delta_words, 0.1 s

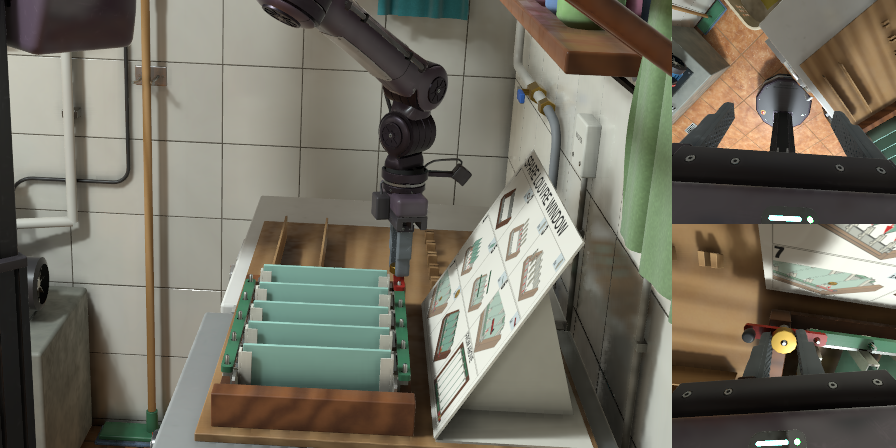R 120 575 1534, 0 100 0, 20 0 -98, 26. L -143 190 2022, 0 100 0, 68 0 -74, 110. Base. Camera 669, 1 32 95, 100 -4 0

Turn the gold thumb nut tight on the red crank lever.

R down 1 away 1 cw 7 close 26 L right 0 tipaway 0 B500500500
